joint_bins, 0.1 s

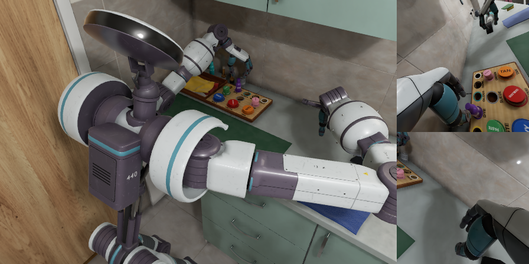R joints 101 71 -89 110 -120 55 -136, 716 -371 112, 0 0 -100, 100 7 0, 40, tips 21 28 153, 30 88 154, 6 88 155. L joints 75 14 -17 67 53 -92 -48, 893 146 125, 4 1 -100, -42 91 -1, 37, tips 21 -29 154, 30 -86 155, 5 -86 155. Torso joints 503. Base. Camera -392 -560 1004, 59 46 -66, 58 -81 -5

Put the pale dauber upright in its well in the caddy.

128 128 128 128 128 128 128 86 128 128 128 128 128 128 128 128 128 127 129 129 131 126 129 134 79 128 127 128 128 128 128 128 128 128 128 128 128 128
